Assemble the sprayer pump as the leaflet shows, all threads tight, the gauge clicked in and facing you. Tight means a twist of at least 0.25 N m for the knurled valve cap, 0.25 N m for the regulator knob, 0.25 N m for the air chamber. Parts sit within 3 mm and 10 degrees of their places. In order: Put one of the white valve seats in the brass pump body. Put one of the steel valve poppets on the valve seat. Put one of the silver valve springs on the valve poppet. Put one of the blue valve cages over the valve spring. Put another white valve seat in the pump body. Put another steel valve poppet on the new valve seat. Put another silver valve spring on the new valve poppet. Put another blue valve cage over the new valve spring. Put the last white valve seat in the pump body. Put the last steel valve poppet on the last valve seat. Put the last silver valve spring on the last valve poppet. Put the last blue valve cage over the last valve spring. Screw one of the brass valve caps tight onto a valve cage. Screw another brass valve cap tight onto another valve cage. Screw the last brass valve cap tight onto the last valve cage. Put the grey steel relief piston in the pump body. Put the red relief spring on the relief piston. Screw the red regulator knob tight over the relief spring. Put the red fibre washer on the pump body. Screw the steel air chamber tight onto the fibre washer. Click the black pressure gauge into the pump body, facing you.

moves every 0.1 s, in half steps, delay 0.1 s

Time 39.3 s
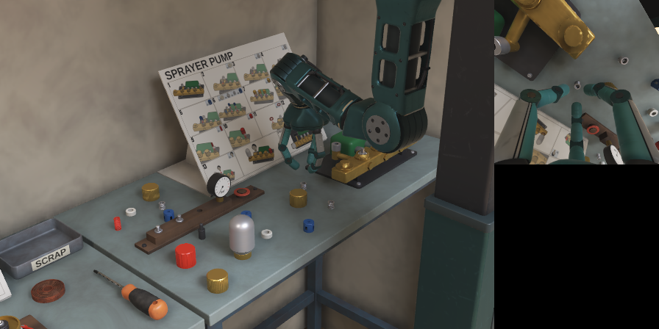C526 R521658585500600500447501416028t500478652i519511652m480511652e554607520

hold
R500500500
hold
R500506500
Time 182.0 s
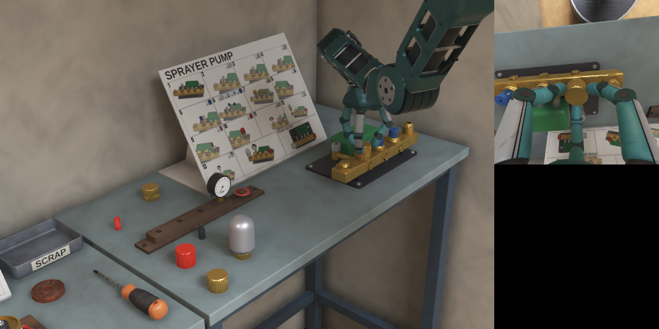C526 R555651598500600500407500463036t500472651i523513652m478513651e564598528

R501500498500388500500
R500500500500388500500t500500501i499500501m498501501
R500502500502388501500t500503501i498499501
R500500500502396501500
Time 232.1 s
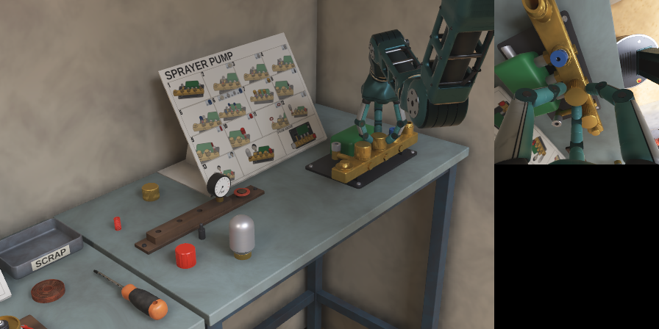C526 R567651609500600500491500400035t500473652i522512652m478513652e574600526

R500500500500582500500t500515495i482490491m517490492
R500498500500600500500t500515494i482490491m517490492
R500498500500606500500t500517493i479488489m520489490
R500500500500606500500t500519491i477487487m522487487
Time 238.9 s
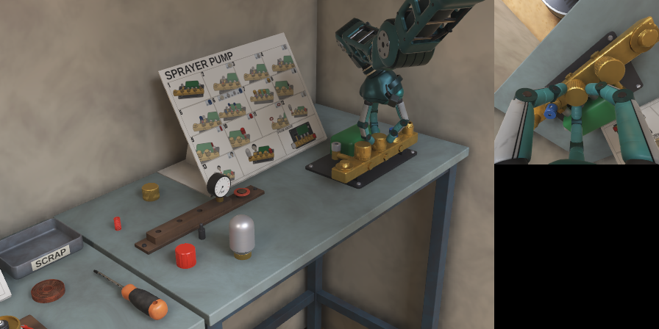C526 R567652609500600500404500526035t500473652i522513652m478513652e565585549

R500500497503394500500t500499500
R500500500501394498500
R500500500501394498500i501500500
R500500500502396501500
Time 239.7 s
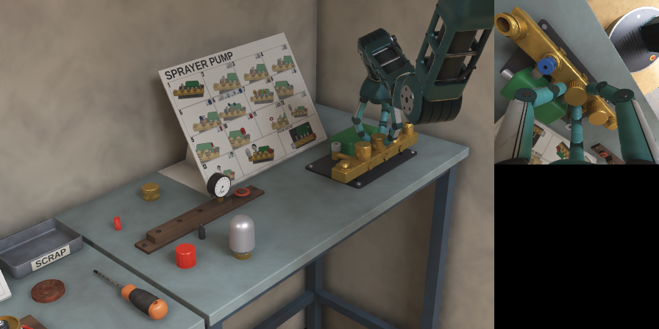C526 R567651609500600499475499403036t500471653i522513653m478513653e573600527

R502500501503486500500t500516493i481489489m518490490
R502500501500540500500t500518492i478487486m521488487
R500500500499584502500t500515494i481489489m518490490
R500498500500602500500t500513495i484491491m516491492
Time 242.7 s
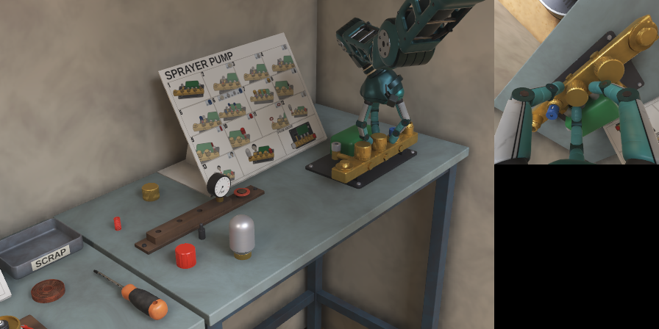C526 R567651609500600500410500544046t500469653i527516652m473516652e565581553

R500492500500486500500
R500494500500486500500
R500494500500486500500
R500492500500484500500
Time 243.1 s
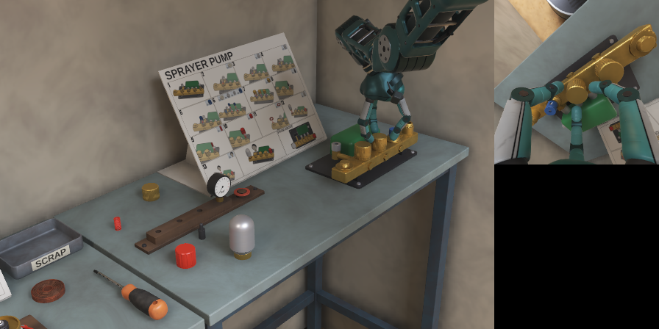C526 R567649609500600500406500534047t500468652i527516652m473516652e565582551

R500490500500482500500
R500490497500484500500
R501486496500486500500
R502484488500484500500t500498500i502501500m497501500
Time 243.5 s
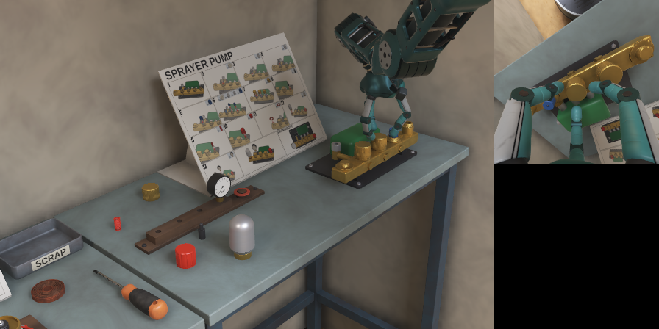C526 R567647609500600500403500523047t500468652i527516652m473516652e565585548

R502486478500480500500
R502488468500474500500t500498500
R503490458500466500500i501501500
R504492457500464500500
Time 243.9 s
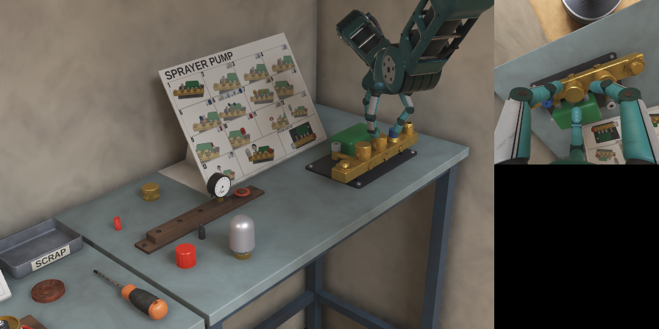C526 R567644603500600500400500505051t500466653i529517652m470517652e566593539

R504494457500464500500
R504494457500464500500
R505496455500464500500
R505496455500464500500
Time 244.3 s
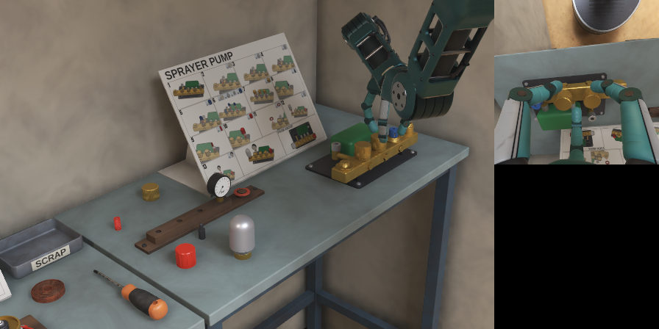C526 R568642594500600500403500477052t500466653i529517652m470517652e569600526

R504496457500464500500
R504496457500464500500
R504498457500464500500
R504498457500464500500
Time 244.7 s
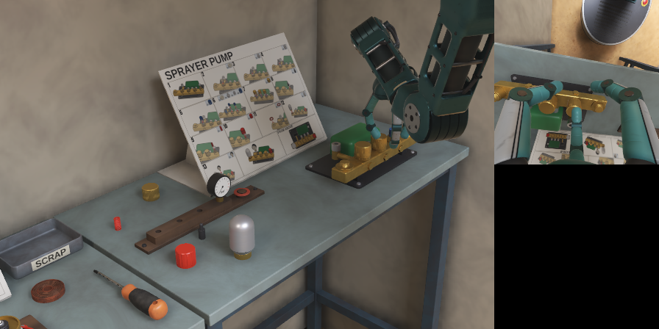C526 R569642584500600500413500451052t500466653i529517652m470517652e572604513

R504498457500464500500
R504496457500464500500
R504496457500464500500
R506498458500464500500
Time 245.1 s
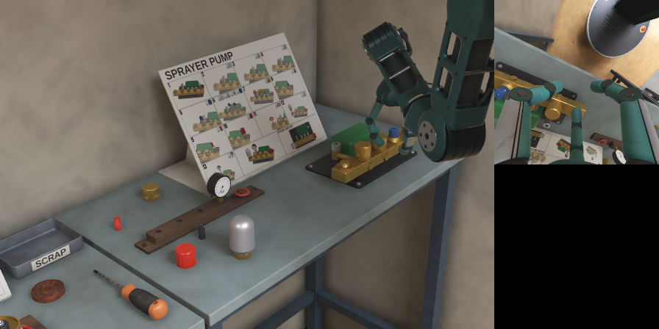C526 R570641575500600500429500429052t500466653i529517652m470517652e576606501

R504498460500466500500
R502498466500472500500
R502498476499480502500
R503498487499488502500
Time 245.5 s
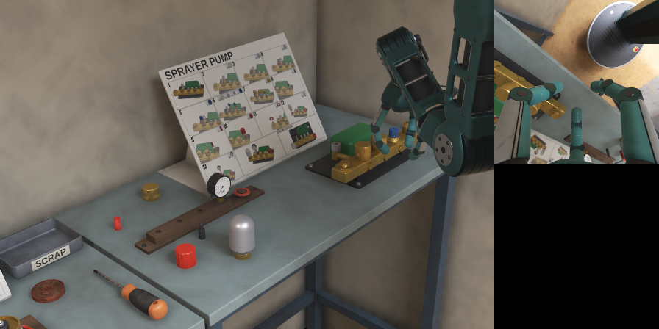C526 R571640566500600501448501415052t500466653i529517652m470517652e578607491

R501500496
hold
hold
hold
B504500500
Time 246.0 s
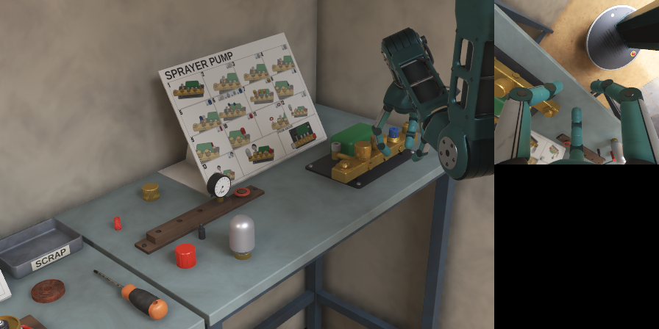C526 R571640565500600500451500413052t500466653i529517652m470517652e579607491

B515500500
B530500500
B544500500
B552500500
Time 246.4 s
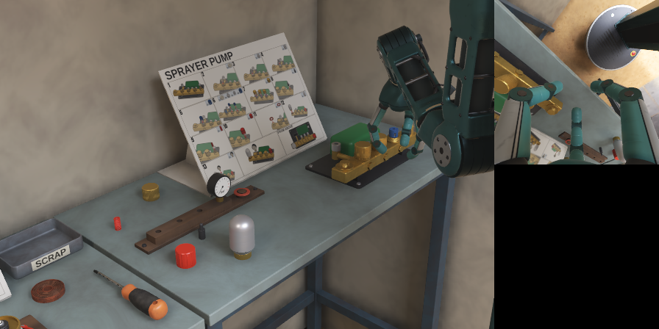C526 R566640571499600501451500413052t500466653i530517652m470517652e571607499

B555500500
B552500500
B544500500
B531500500
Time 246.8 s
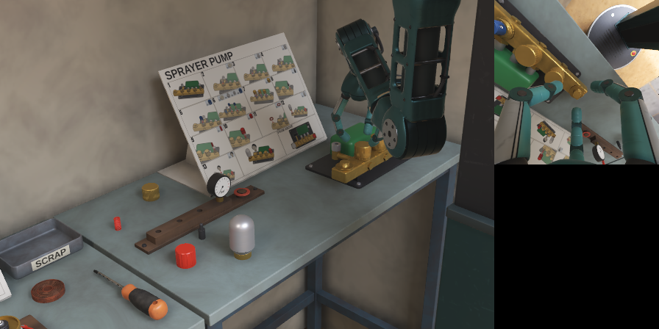C526 R549641590500600500451500413052t500466653i530517652m470517652e556607516

B515500500
hold
hold
hold
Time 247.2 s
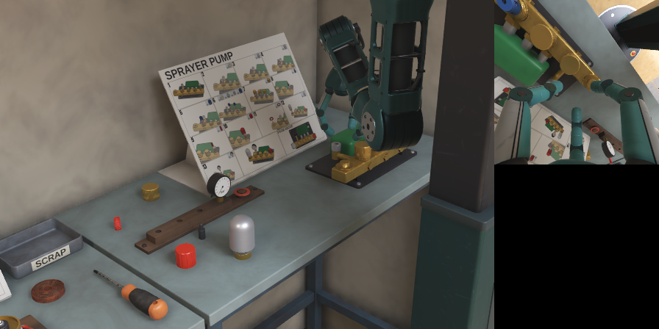C526 R546640594500600500451500413052t500466653i530517652m470517652e553607519

hold
hold
hold
hold
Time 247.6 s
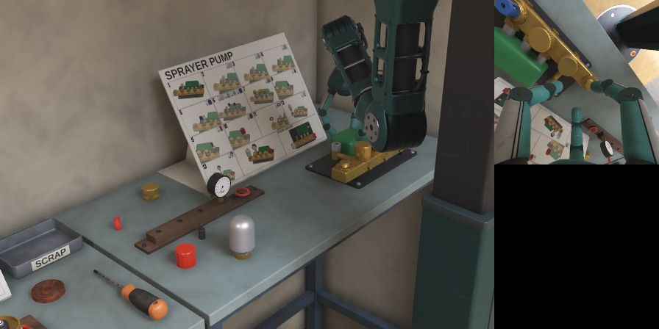C526 R546640594500600500451500413052t500466653i530517652m470517652e554607519

hold
hold
R481500495500494500500
R459502490500488500500
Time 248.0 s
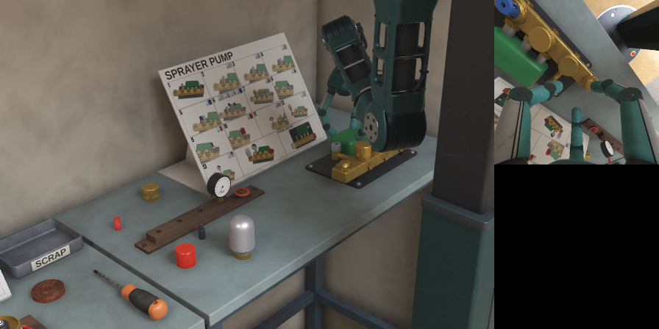C526 R546640593500600500451500413052t500466653i530517652m470517652e554607519

R436502484500482500500
R415502478500478500500
R405502474500474500500
R401502473499472502500
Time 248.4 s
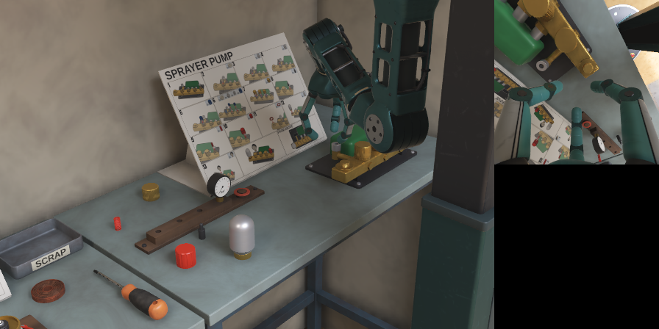C526 R530641590500600500465501406052t500466653i530517652m470517652e554607520

R401504473499470502500
R399504475499470502500
R399502475499472502500
R399502475499472502500
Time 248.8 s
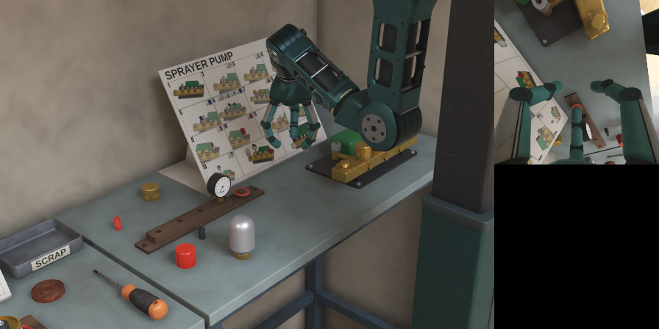C526 R508641584501600500486500401052t500466653i530517652m470517652e549607524

R401504473499472502500
R401504473499472502500
R401504473499472502500
R401506473499470502500
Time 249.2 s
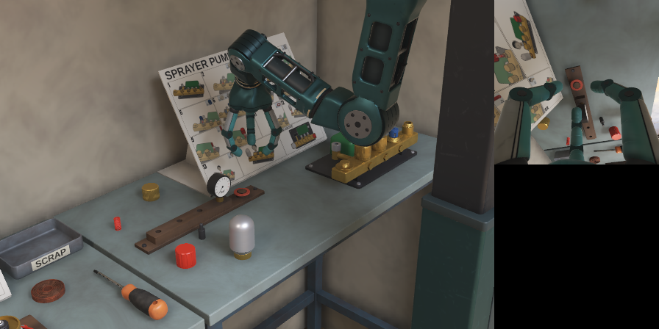C526 R486642578501600500507500400052t500466653i530517652m470517652e539605529

R399508475499470502500
R402510475500472503500
R402512475500472503500
R401514476499470502500
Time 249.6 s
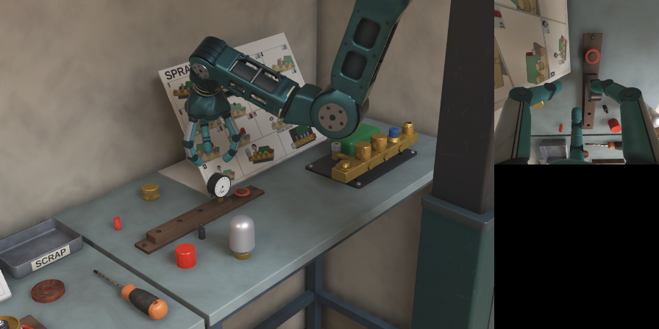C526 R464644573501600500529500404052t500466653i530517652m470517652e527602532

R400518481499470502500
R403520486500468503500
R410524499500468503500
R423526515500468503500
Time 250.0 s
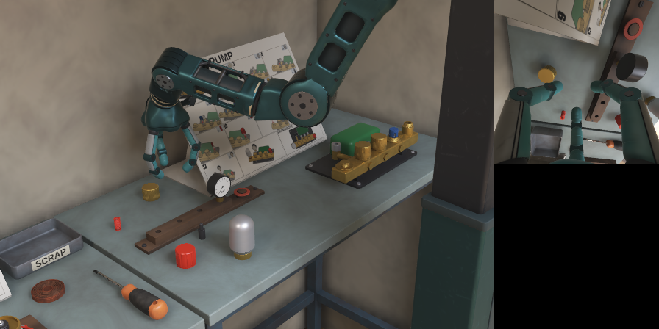C526 R443648569501600500551500414052t500466653i530517652m470517652e512595534

R451524535502472501500
R478522552502478501500
R497516552500484503500
R506510541499490502500
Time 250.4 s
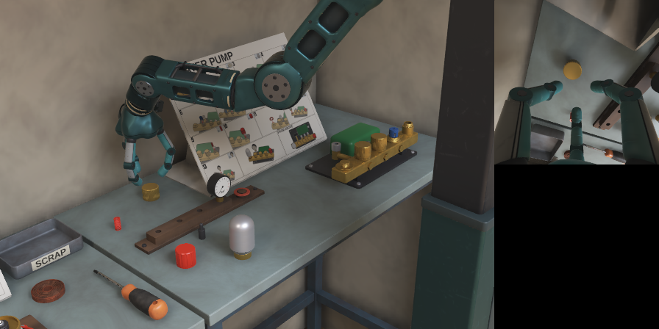C526 R433654577501600500567499425052t500466653i530517652m470517652e506590540

R505504522
hold
hold
R501518498
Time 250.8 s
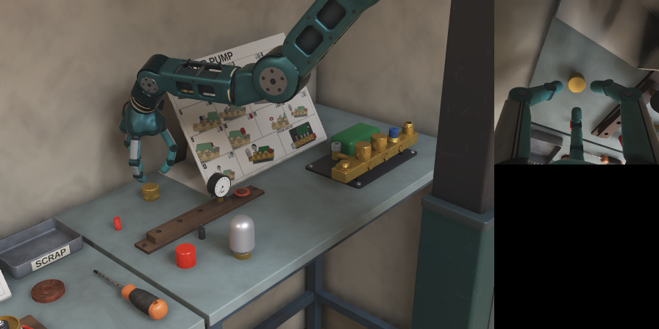C526 R434655581500600500569499428052t500466653i530517652m470517652e506590542

R503536500502500501500
R502544501
R500544500t500503500i498499500m502499500
R500532500t500505500i496498500m504498500
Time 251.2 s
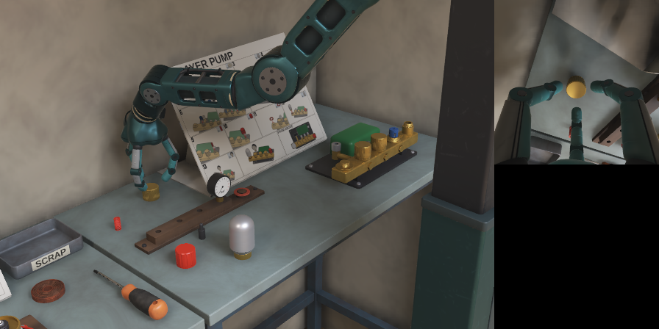C526 R434662581500600500569500427052t500466653i530517652m470517652e505589542

R500518500t500505500
Rt500505500i496498500m504498500
Rt500505500i496498500m504498500
R500500500t500505500i496498500m504498500
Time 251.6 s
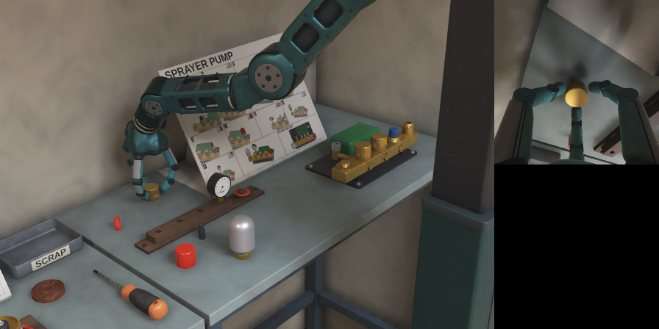C526 R434666581500600500569500428041t500472652i525515652m474515652e504588543

Rt500505500i496498500m504498500
Rt500499500i496498500m504498500
Rt500501500i499500500m501500500
Rt500507497i493496497m507496497
Rt500513495i487492494m513492494
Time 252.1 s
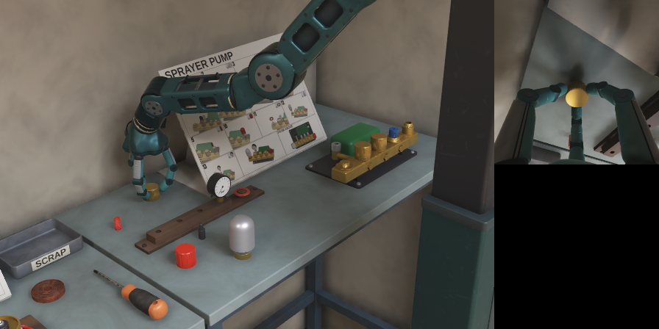C526 R434666581500600500569500428035t500475653i522513652m477513653e504588543

Rt500516493i482490491m518490491
hold
R501498498t500514494
R501490493500502500500
R499482482500504500500
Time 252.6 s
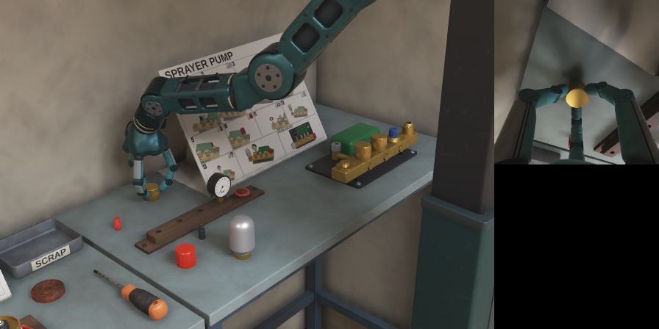C526 R434666580500600500569500427032t500476652i521512652m478513652e505589542

R503470458500508500500
R511462439500514500500
R532456441500520500500
R556454460500524500500
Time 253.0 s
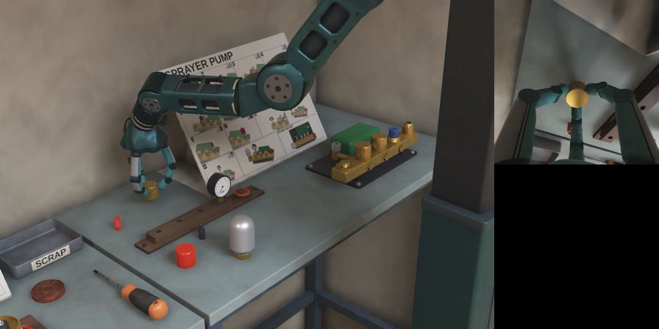C526 R436659571500600500563501422032t500477652i521512652m478513652e511595535

R578456489498528499500
R594458514498528499500
R599462531498526499500
R601470538500526497500
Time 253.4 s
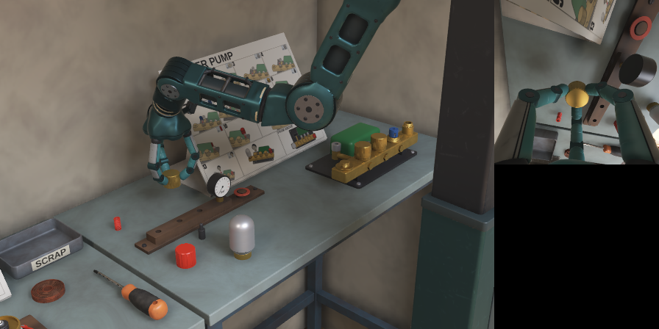C526 R454649569499600500546501411032t500477652i521512652m478513652e526602531

R600474542500524497500
R598478544500524497500
R600480545500522497500
R602484546501522498500
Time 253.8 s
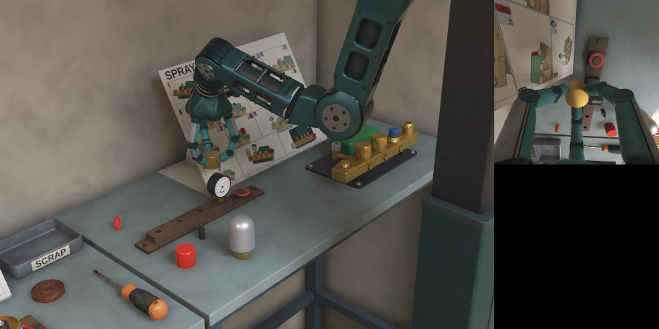C526 R475644578500600500529500404032t500477652i521512652m478513652e537605530

R602486546500522500500
R602488546500522500500
R601490543500522497500
R600492542500520497500
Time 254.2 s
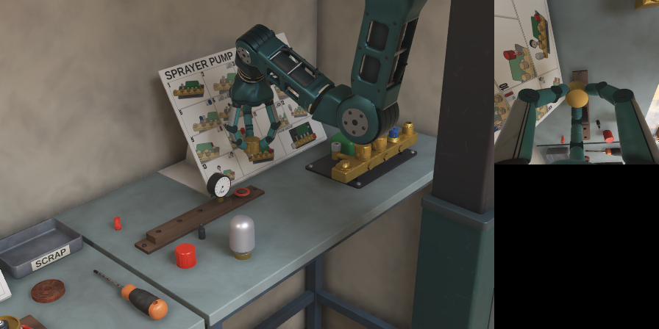C526 R497641588499600500512500401032t500476652i521512652m478513652e546606528

R601492543501520498500
R601494543501520498500
R601494543501520498500
R603496542501520498500
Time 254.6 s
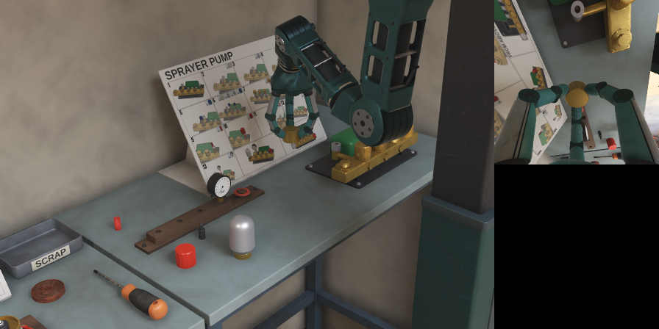C526 R520639597499600500497500400032t500476652i521512652m478513652e550607527

R601496541501520498500
R600496542501520498500
R601496543500520497500
R601496543500520497500
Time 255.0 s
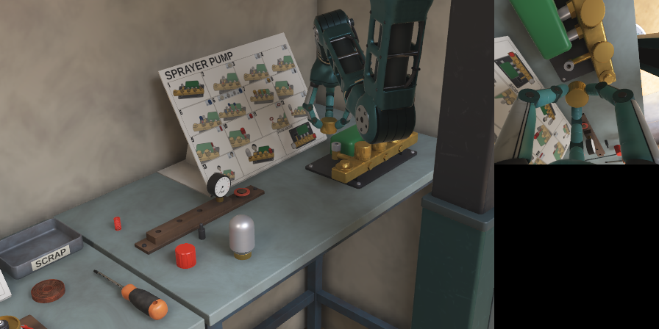C526 R542638606499600500482500402032t500477652i521512652m478513652e552606530

R601496543501520498500
R600498542501518498500
R598498541501518498500
R591496537501518498500
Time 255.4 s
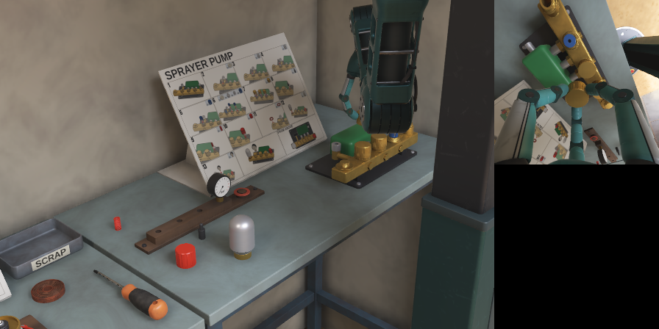C526 R564638615499600500468499405032t500477652i521512652m478513652e555605539

R568496527501514498500
R545498518501508498500
R521498509
hold
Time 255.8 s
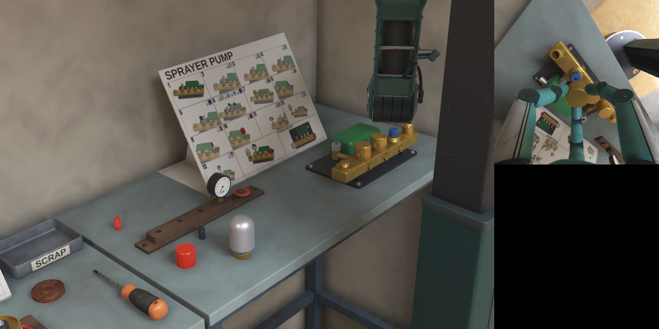C526 R578638621499600500459500409032t500476652i521512652m478513652e558604544

hold
hold
R500500500
R500510500
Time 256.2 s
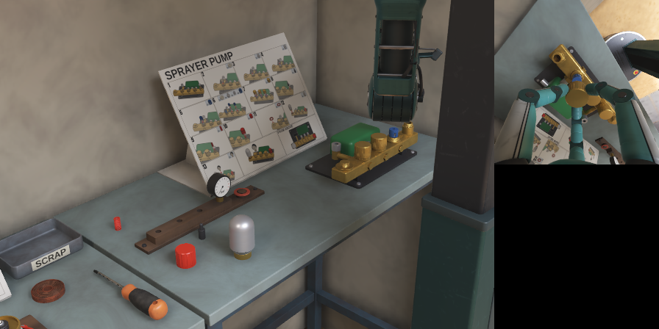C526 R578637621500600501460500409032t500477652i521512652m478513652e558604544

R500524500498502499500
R500538500
R500550500500500500500
R501546498
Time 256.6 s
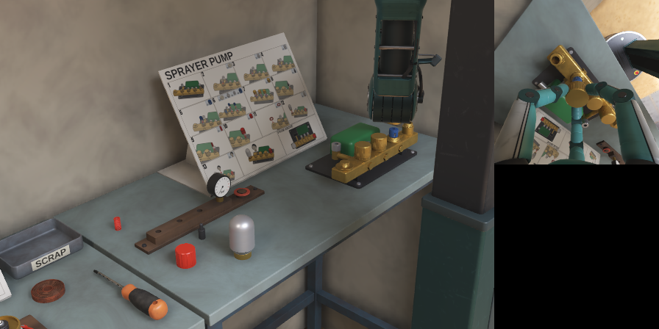C526 R578644621500600500459500409032t500476652i521512652m478513652e557604542

R501530498
R500514500
R500508500
R500508500
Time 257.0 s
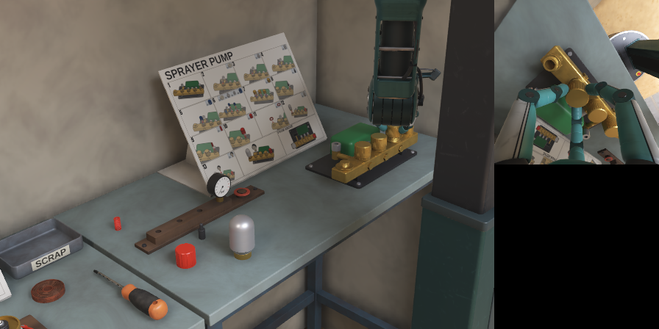C526 R578650621500600500459500409032t500477652i521512652m478513652e557604541

R500508500
R498506499
hold
hold
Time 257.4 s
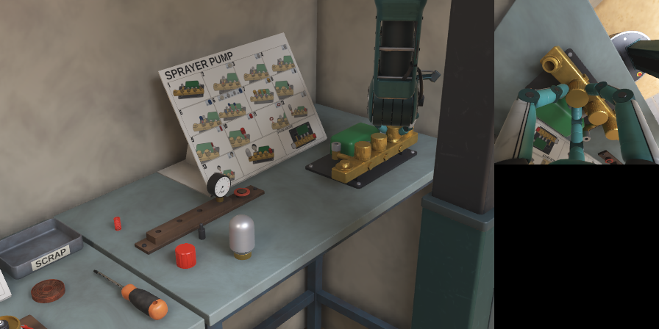C526 R578651621500600501459501409032t500477652i521512652m478512652e557604541

R498506499499544502500
R498506499499588502500
R498506499498606499500
R498506499498608499500
